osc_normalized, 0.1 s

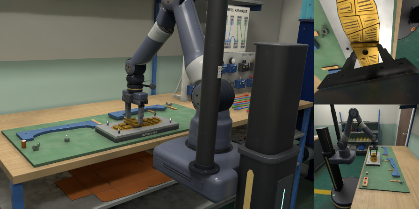R 441 48 68, 0 0 -100, -99 -13 0, 66. Base. Camera -616 796 457, 75 -62 -24, -63 -78 4

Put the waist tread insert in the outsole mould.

[0.000, 0.002, -0.010, 0.000, 0.000, 0.000, 0.01, 0.000, 0.000, 0.000]
